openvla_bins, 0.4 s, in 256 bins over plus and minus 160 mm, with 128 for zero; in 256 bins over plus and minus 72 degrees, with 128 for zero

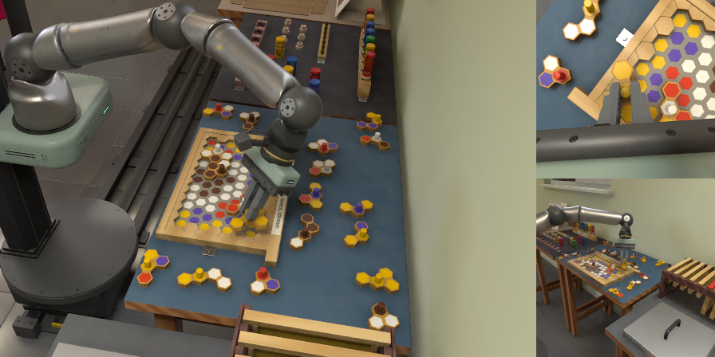R -36 61 987, -42 82 40, -55 -58 60, 11. Base. Camera 779, 6 -74 -67

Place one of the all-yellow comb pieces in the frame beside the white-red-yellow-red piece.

117 123 138 126 148 146 0 128 128 128
